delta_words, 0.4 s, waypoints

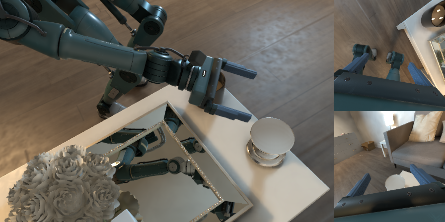R 130 474 358, 93 25 -26, -27 1 -96, 110. L -72 434 778, 0 100 0, -26 0 -96, 110. Camera 1161, -9 82 56, 99 10 0

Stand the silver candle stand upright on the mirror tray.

R down 107 L down 106
